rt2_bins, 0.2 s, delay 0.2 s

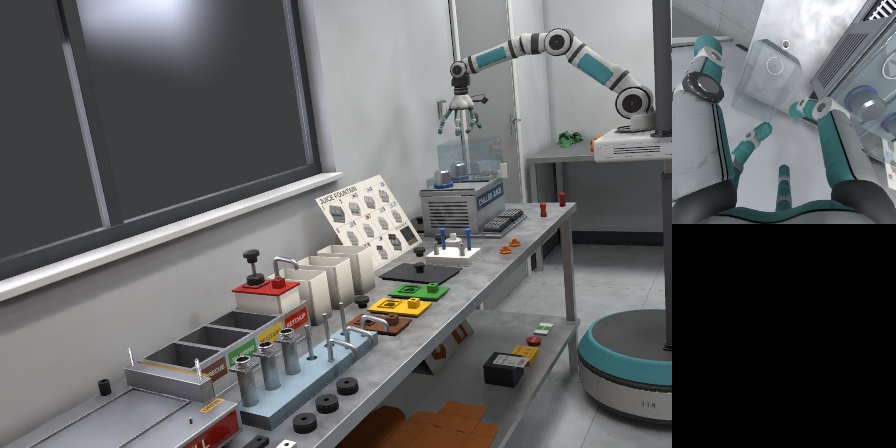R 733 24 356, 7 0 -100, 42 91 3, 158, tips 0 -102 141, 23 -7 147, 54 75 146, -54 75 145, -23 -8 147. Base. Camera -349 2556 616, 57 -80 -21, -82 -55 -14

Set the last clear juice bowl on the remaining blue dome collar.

0 139 124 99 132 129 77 0 128 128 128 128 128 128 128 128 128 128 128 128 128 128 128 128 128 128
